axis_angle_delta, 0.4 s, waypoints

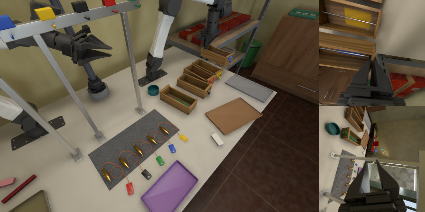R 138 66 1052, 65 69 -32, 13 32 94, 24. L 153 635 887, 1 13 -99, -100 -3 -1, 7. Camera 650 -97 1301, -54 41 -74, 62 78 -2

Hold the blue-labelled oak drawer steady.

right rotation: 0.99 0.00 -0.14 0.1
left position: -0.3 0.5 -0.8; rotation: -0.06 0.44 0.89 2.6; gripper: 0.0
